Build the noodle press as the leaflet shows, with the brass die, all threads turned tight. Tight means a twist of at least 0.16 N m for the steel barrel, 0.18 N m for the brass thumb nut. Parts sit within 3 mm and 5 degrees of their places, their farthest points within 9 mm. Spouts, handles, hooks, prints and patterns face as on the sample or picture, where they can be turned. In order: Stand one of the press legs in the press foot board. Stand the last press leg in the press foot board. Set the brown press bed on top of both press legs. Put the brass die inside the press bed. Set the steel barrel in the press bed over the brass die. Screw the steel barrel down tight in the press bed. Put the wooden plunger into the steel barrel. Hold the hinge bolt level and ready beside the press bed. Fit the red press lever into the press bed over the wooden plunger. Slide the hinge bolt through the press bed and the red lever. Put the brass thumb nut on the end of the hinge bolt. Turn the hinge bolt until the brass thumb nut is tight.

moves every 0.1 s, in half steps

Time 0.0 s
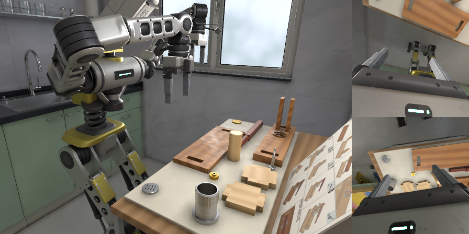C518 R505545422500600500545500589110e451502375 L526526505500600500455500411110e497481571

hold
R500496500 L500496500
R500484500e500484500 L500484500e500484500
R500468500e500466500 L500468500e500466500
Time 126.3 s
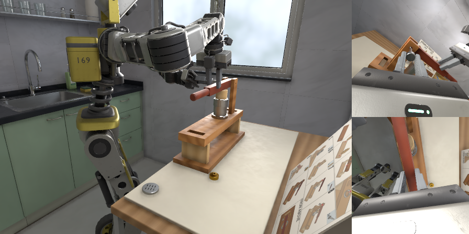C518 R538541453512596525584504447025e499507377 L543542496584501446453455424023e470532592

hold
L500498500
R500500500498500502500 L500498500500502498500
L504498498
L508500497500500500500
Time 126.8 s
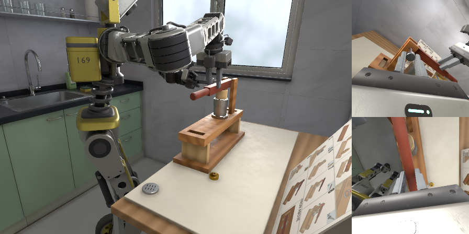C518 R538541453511596525584504446025e500507377 L544542496584501446452456425023e470532592

R500500498 L509500493
R500500498498500500500 L509500493
R502500500 L510500495
L510500495
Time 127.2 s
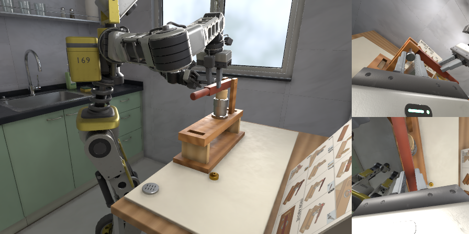C518 R538541453512596524584503447025e500507377 L546542494584501446452456424023e472532590

L511498493
R500500500 L509498493
L508500495
L508500495
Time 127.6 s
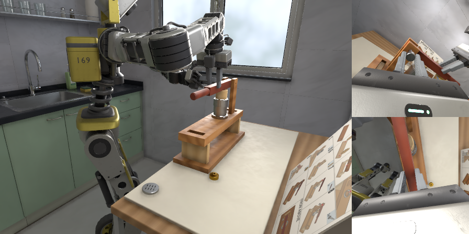C518 R538541453512596524584503446025e500507377 L548542493584501446452456424023e473532589

L510500495
L511500493
L511500493
L508500495e509494493
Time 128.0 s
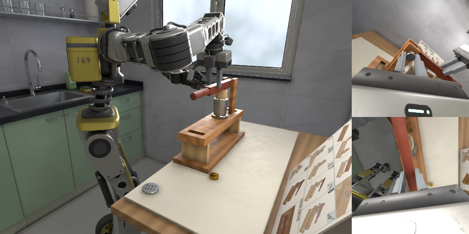C518 R538541453512596524584503446025e500507377 L550542491584501446452455424023e475533587

L508500495
L508500495
L508500495
L510500495
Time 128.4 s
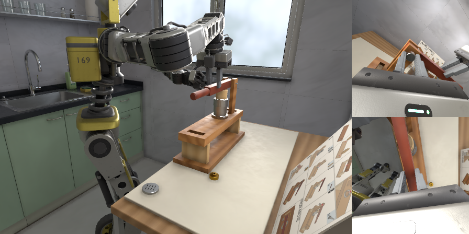C518 R538541453512596524584503446025e500506377 L552542490584501446452456424023e476532585

L510500495
L506500494
hold
hold
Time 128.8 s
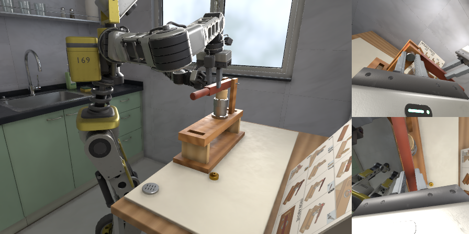C518 R538541453512596524584503446025e500506377 L553542490584501446452456424023e477532584

R500500500500500500517
hold
hold
L504500498
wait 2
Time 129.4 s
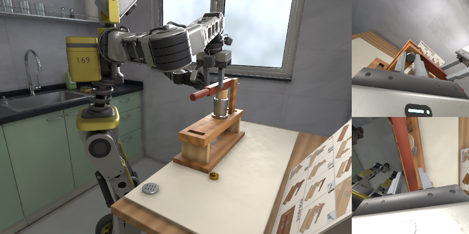C518 R538541453512596524584503446042e500506377 L553542489584501446452456424023e477532584

R500492496
R501480492500502502500
R511468485504508506500
R524464478505516512505
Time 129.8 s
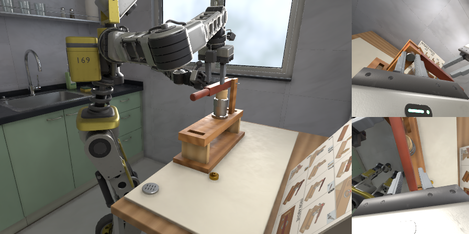C518 R539535450510596525582506443042e500506377 L553542489584501446452455424023e477532584

R541480465508530521500
R552504454512544531500
R544536443511552539500
R527560440509554543500
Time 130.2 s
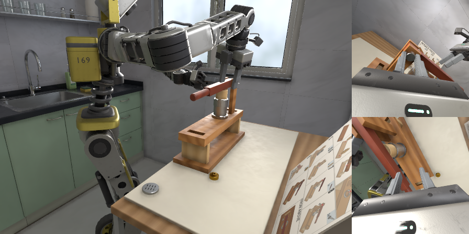C518 R548539440495595532554529421047e500506377 L553542489584501446452455424023e477532584

R505578436507556543500
R489590433503556544500
R483594431498554546500
R485594433496552546500
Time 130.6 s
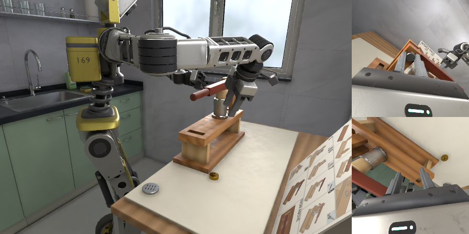C518 R546558425477589539505541409047e494509373 L553542489584501446452456424023e477532584

R485594433494550548500
R483594431492550550500
R483594433488548551500
R485592433486546551500
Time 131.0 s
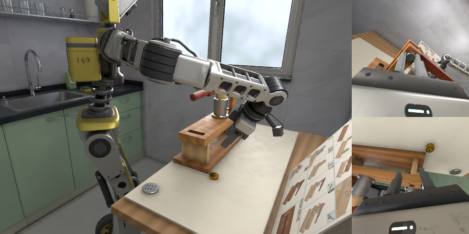C518 R543579411460580545457528414047e495513374 L553542489584501446452456424023e477532584

R485590435484542549500e540536531
R485586439482538547500
R487566461485528533500
R483548485490514519500 L502500498
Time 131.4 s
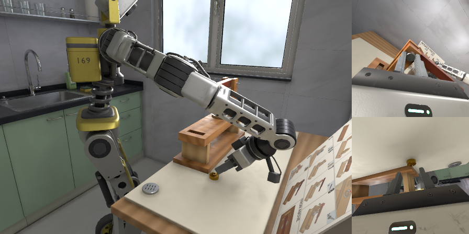C518 R539595400449571549433502426047e503522382 L553542489584501446452456424023e477532584

R490524497
R498508500
hold
R500500500500502500500
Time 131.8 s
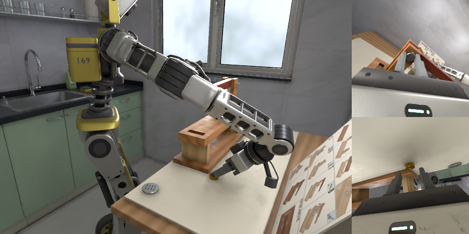C518 R538597400448571548432500427047e504524383 L553542489584501446452456424023e477532584

hold
R500500500500500500500
hold
R498506504
R493512508500498500500
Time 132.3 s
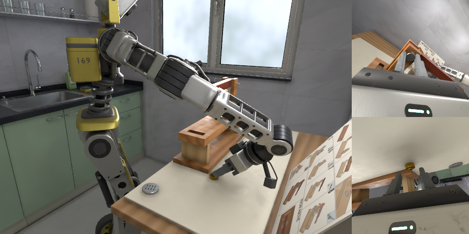C518 R538598401448571548432500427047e504524383 L553542489584501446452456424023e477532584

R489518511
R485522515500498500500
R485522513
R487518511
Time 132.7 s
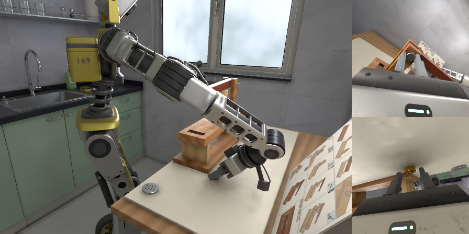C518 R535602404448571548433500426047e503525382 L553542489584501446452456424023e477532584

R493510508
R498506502
R500502500
hold
R500500500
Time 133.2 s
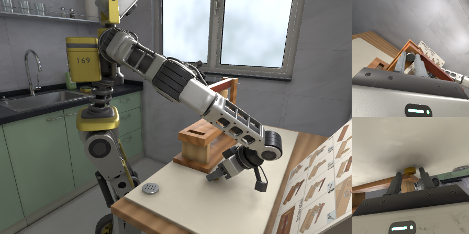C518 R534603404448571548433500426047e502525382 L553542489584501446452456424023e477532584

R500500500500500500460
R500500500500500500460
R500500498500500500464
hold
hold
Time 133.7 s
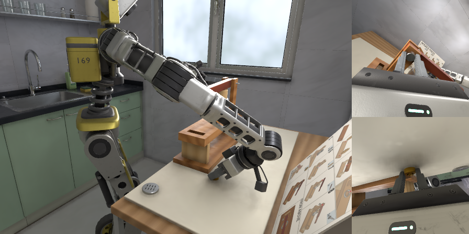C518 R534603404448571548433500426028e502525382 L553542489584501446452456424023e477532584

hold
R500490500
R502478500500498498500
R506468502507492490500
